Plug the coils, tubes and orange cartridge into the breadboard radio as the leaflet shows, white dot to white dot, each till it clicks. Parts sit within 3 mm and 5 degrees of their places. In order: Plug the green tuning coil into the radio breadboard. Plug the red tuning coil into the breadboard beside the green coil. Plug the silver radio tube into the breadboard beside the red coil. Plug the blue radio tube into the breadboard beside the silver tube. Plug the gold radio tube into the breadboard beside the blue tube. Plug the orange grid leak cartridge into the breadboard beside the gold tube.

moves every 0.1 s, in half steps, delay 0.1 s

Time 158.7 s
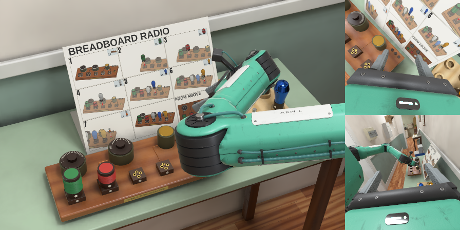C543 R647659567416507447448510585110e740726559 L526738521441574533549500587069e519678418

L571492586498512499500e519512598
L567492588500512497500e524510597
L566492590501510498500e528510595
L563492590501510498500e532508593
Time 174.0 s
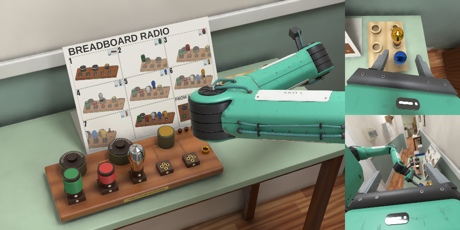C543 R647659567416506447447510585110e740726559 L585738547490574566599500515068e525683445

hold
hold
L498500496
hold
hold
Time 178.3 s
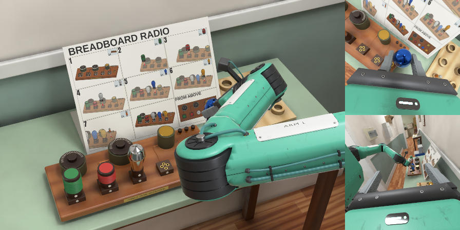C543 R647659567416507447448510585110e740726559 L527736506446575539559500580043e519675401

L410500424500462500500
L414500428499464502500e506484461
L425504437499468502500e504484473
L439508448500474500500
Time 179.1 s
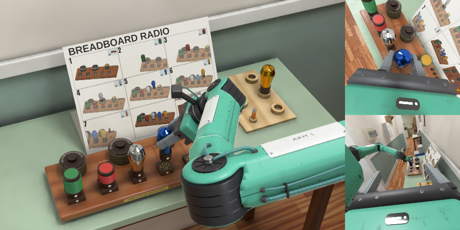C543 R646659567416507447448510585110e740726559 L498739483435575515523500597043e522671387

hold
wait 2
L503498500
L504498501
hold
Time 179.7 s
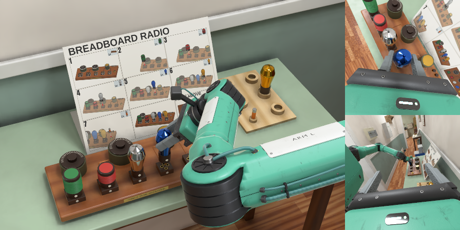C543 R646659567416507447447510585110e740726559 L498740483435575514522501598043e522672387

hold
hold
L503504497
L503510497502500501500
L503512497
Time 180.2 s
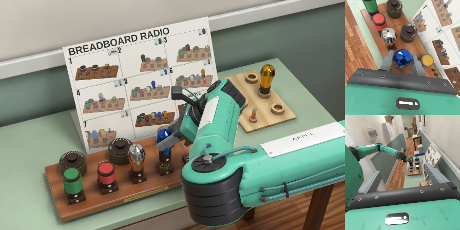C543 R646659567416507447448510585110e740726559 L498740483435575514522501598043e522672387

L501510498
L501508498
L501506498
L501508498
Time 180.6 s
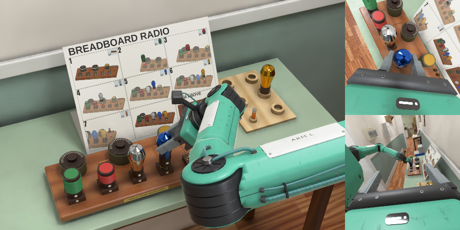C543 R646659567416507447448510585110e740726559 L498743483435574514522501598043e522673387

L501508498
hold
L503500500
hold
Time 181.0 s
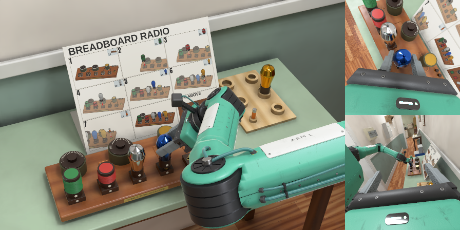C543 R646659567416507447448510585110e740726559 L498745483435574514522500598043e522674388

hold
L501508498
L501516498
L503520500
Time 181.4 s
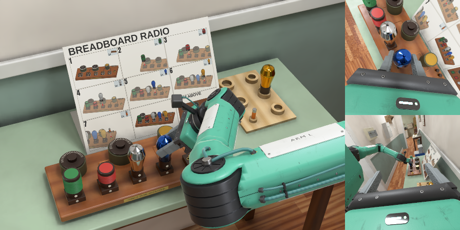C543 R647659567416507447448510585110e740725559 L498746483435574514522500598043e522674388

L504524498
L503526500
hold
hold
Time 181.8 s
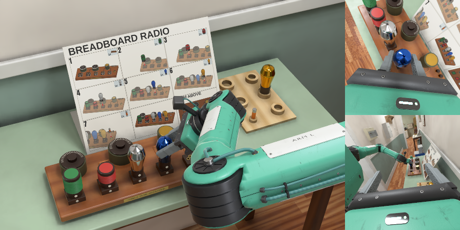C543 R647659567416506447447510585110e740725559 L498747483433573514522500598043e522675389

L503512497
L503502497
L504496498
L504492498
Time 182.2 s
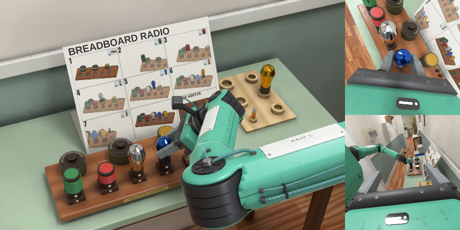C543 R646659567416507447448510585110e740726559 L498747483434574514522500598043e522675388

hold
hold
hold
L503492500500500500525
hold
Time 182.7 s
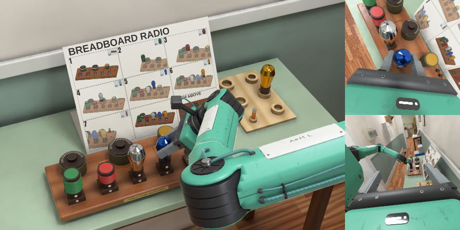C543 R646659567416507447448510585110e740726559 L498747483435575514522500598043e522674388

L504494498
hold
hold
hold
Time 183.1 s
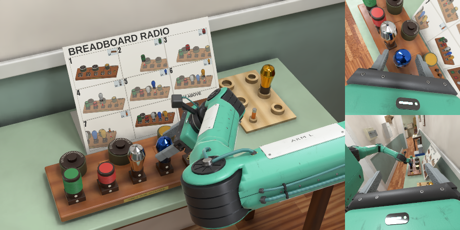C543 R647659567416507447448510585110e740725559 L498746483435574514522500598068e522674388

hold
hold
L507478498
L511456499500502500500
L516434503500504500500
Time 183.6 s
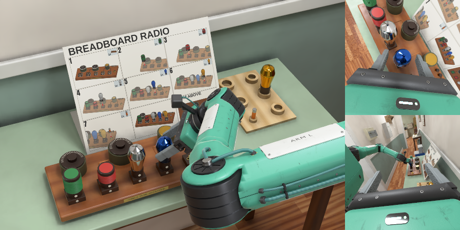C543 R646659567416507447448510585110e740726559 L498745483435575514522500598068e522674387

L524426509500508500500e498476493
L534448531500520500500e495482506
L543478548500532500500
L547498556500536500500
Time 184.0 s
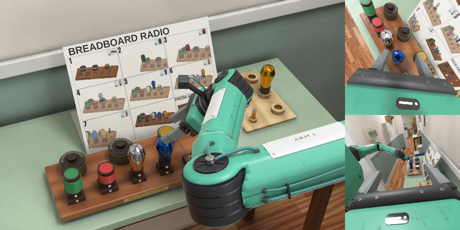C543 R647659567416507447447510585110e740726559 L503732485436575519529500596068e522670386

L550500559500538500500
L550502559498538499500
L551502557498538499500
L551502557500538500500
